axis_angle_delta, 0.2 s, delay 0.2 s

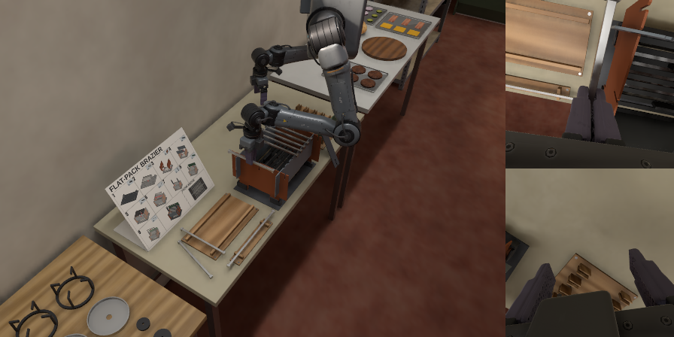R 275 -161 178, 0 0 -100, 34 -94 0, 94. L 286 339 225, 4 7 -100, -50 -86 -8, 7. Base. Camera 195 1592 1389, 5 -72 -69, -100 -6 0

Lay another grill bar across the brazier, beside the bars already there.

right position: 0.0 0.0 0.0
left position: -5.6 -7.7 0.9; rotation: -0.81 0.59 0.00 3.6; gripper: 0.0
base: 0.0 0.0 0.0
